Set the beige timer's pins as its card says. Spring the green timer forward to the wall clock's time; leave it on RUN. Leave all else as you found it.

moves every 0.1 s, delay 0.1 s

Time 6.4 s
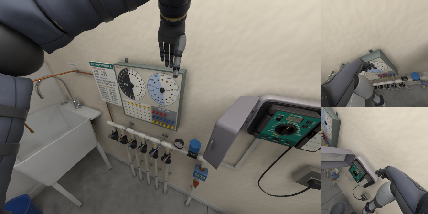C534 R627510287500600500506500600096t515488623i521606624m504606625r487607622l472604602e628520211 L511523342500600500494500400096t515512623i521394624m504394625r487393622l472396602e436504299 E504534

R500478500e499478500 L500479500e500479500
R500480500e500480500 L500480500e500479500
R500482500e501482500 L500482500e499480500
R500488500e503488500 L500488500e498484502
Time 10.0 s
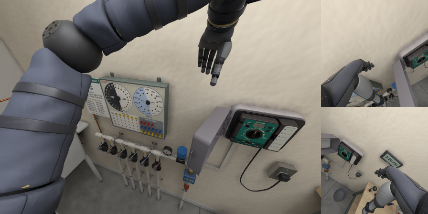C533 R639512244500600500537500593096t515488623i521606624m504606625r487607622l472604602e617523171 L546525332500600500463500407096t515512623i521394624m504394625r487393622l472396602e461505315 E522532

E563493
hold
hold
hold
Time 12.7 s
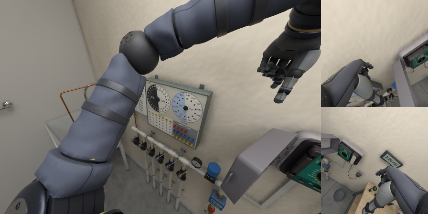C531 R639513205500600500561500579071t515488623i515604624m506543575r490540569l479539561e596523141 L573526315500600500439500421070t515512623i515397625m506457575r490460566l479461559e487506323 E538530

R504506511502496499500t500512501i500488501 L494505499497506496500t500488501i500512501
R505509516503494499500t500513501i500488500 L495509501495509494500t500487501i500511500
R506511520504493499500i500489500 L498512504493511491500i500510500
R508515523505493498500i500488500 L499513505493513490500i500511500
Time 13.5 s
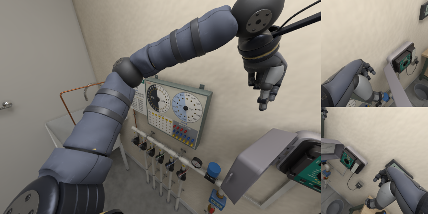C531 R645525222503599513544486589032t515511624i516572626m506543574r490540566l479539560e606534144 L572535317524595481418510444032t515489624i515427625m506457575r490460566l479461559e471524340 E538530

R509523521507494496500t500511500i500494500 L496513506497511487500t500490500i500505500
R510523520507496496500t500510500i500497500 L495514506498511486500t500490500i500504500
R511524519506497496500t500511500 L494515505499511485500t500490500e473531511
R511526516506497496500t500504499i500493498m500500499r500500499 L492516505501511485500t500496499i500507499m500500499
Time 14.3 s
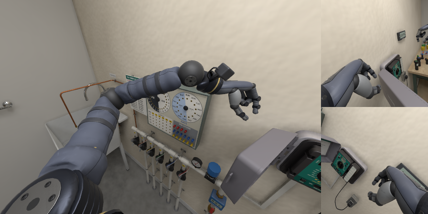C531 R655547237516593532534464587006t516531623i516559624m506544574r490540565l479539559e618573157 L567549320554579471416548473005t516469623i516442624m506457573r490460566l479461559e448552348 E538530

R512530507504503494500t500498501i499506501m500500501r500500501l500500501 L486526500507508485500r500500501l500500501
R511530505503504493500t499495502 L485529497508507486500
R511530502502505492500 L485531494509506486500i499497501
R510531500502506492500 L486534492509506486500
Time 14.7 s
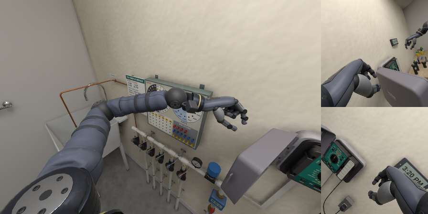C531 R661560239527590536535457583011t515528625i516564625m506544575r490540566l479539560e616591163 L562561320568569474427567489010t515471624i516436625m506457575r490460566l478461560e436565345 E538530

R510531500502507492500 L485536491510505486500
R510531500502507492500 L483537489510504485500
R508531499501507491500 L482539487510503485500
R505531497501507490500 L481541488509500485500
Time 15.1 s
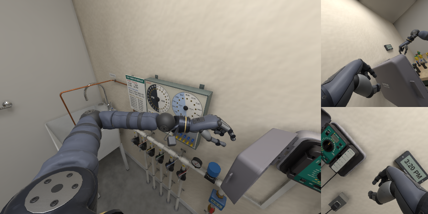C531 R666574239542584535537450578011t515528625i516564625m506544575r490540566l479539560e607607165 L555577315580556479443582504010t515471624i515435626m506457575r490460566l478461560e425572340 E538530

R503530497501507490500 L480542489508498485500e481522486
R501529497501507491500 L480540495506494486500e483519486
R498529498500506490500 L480537502505490486500
R495529498500505490500 L481534511503487488500
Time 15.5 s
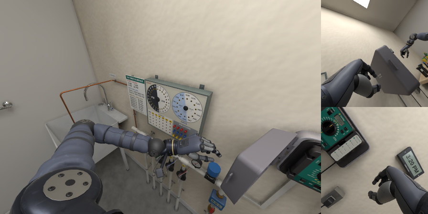C531 R667587238557576531537443573011t515528625i516564625m506544575r490540566l479539560e593620166 L547594314592539492462592509010t515471624i515435626m506457575r490460566l478461560e417582334 E538530

R493529498501505490500 L482530518501485490500
R488529500502504489500 L483525524500484492500
R482528503502501489500 L483522528500484493500
R478525504502499490500 L483520531499483494500
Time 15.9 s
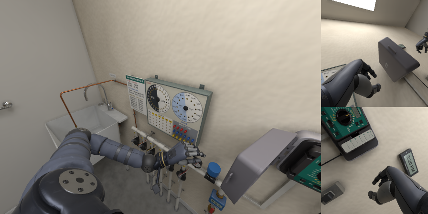C531 R662599238570565529531436570011t515528625i516564625m506544575r490540566l479539560e574631166 L539605324595526515473596503010t515471624i515435626m506457575r490460566l478461560e413587329 E538530

R476523504503499491500 L483517532499483494500
R474521505504498492500 L482515533500483495500
R473519507504496493500 L480514534501482495500
R472517507504495494500 L479512535501482495500
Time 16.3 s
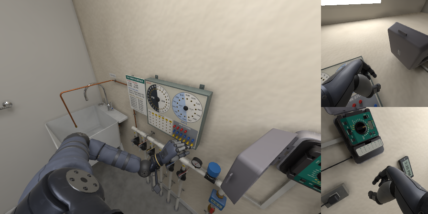C531 R651608240576554535520429567011t515528625i516564625m506544575r490540566l479539560e556634162 L530612340590518539481598497010t515471624i515435626m506457575r490460566l478461560e412591326 E538530

R471515506505494495500 L478509534501482495500e500504498
R470513506505494496500 L476507533502483494500
R470512505505494497500 L475506532502483494500
R469510505506493497500 L473505531503483494500
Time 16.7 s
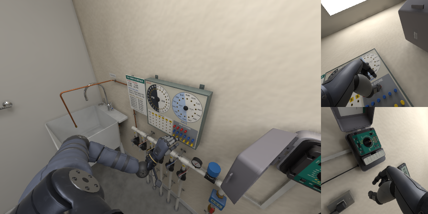C531 R640613243577547544511424564011t515528625i516564625m506544575r490540566l479539560e547630154 L521615354580511559490599495010t515471624i515435626m506457575r490460566l478461560e412592325 E538530

R468509505507493498500 L473503530504483494500
R468508504507493498500 L484501532503486495500
R469506503507493498500 L499500535502489496500
R472505502507494499500 L510499531502493498500
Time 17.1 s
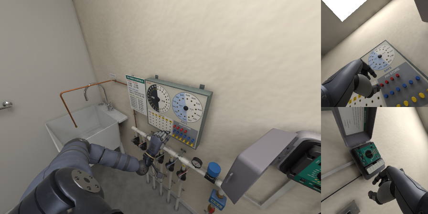C531 R626616245573539556501417556011t515528625i516564625m506544575r490540566l479539560e545620141 L511615368566502575499600499010t515471624i515435626m506457575r490460566l478461560e413596324 E538530

R475504502506495500500 L514500522
R478502501506495500500 L511500514e511503506
R482501500505496500500 L506500508
R489501499503497500500 L503499503
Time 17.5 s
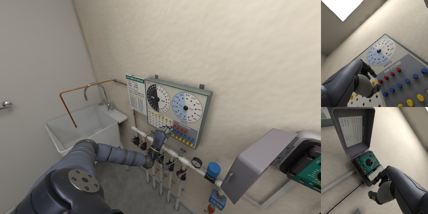C531 R614617246569533565497412548011t515528625i516564625m506544575r490540566l479539560e547611132 L516615378562500578500600500010t515471624i515435626m506457575r490460566l478461560e419599326 E538530

R496500500 L502499501
hold
L500500500
hold
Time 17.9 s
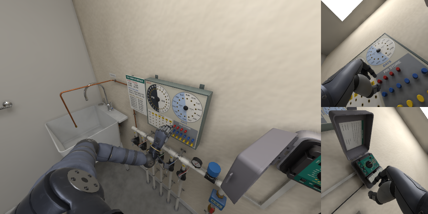C531 R612617246568532566496412547011t515528625i516564625m506544575r490540566l479539560e547610131 L516615378562500578500600500010t515471624i515435626m506457575r490460566l478461560e419599327 E538530

L502499504
L507498509500500499500
L509498511
L507500509t500498500i500504500
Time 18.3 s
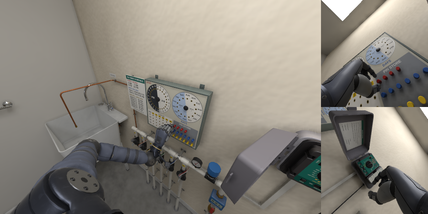C531 R613617246568532566496412547011t515528625i516564625m506544575r490540566l479539560e548610132 L519614381562499578501600500010t515471624i515435626m506457575r490460566l478461560e422600327 E538530

L505500506t500495500i501506500
Li501506500
Lt500496500i501506500
L500500500t499496500i500506500
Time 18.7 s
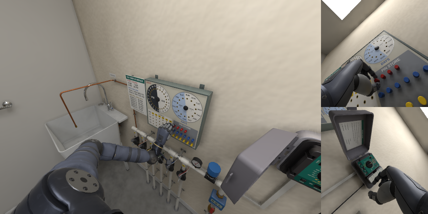C531 R613617246568532566496412547011t515528625i516564625m506544575r490540566l479539560e548610131 L520614383562500578501600500003t515467624i516441626m506457575r490460566l478461560e423601328 E538530

Lt500499500i500503499
Lt500495498i501507497m500500498r500500498l501500499
Lt501490496i502511495m500500497r500500497l501500497
R500500500 L498500497t501489496i502511496m500500497r500500497
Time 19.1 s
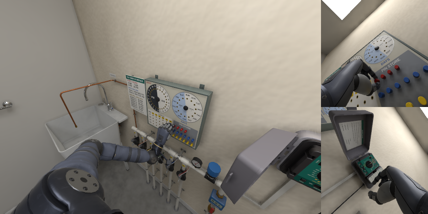C531 R613617246568532566496412547011t515528625i516564625m506544575r490540566l479539560e548610132 L520614383562500578501600500001t515466624i516443626m506457574r490460565l479461559e423601328 E538530

L494500493t501489497i502511496m500500497r500500497l501500497
L490500488m500500497r500500497
L487499484m500500497r500500497l500500498
L483492484m500500497r500500497l500500498
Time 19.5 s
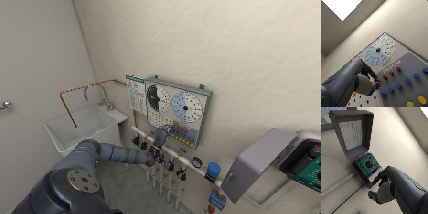C531 R613617246568532566496412547011t515528625i516564625m506544575r490540566l479539560e548610131 L516614378562500578500600500001t515466624i516443625m506456569r490460561l479461555e419599326 E538530

L479481488
L479468498m500500497r500499497l500499498
L481457508500500500500
L482452513m500500497l500499498
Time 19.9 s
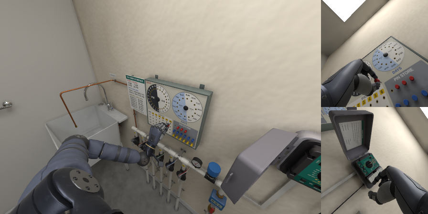C531 R613617246568532566496412547011t515528625i516564625m506544575r490540566l479539560e548610131 L507601377562500578500600500001t515466624i516443625m506456566r490459558l479460553e409588325 E538530

L482451514r499499499
L482451514
L483452514m500499498r500499499l500499499
L488457516
